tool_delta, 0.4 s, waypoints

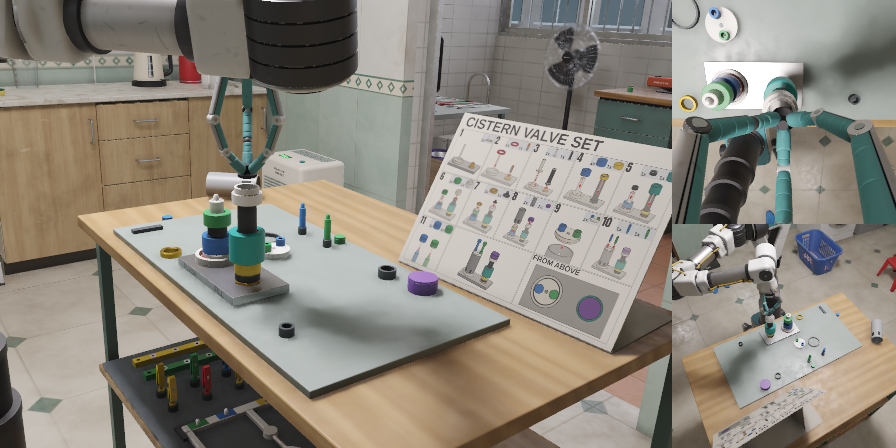R -124 223 956, 0 100 0, 11 0 -99, 7, tips 0 -11 199, 7 5 200, -8 5 200. Base. Camera 1240, 1 31 95, 100 -3 0

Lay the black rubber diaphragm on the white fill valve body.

R499497508501500500493t500509497i488492495m512493495 B500500500
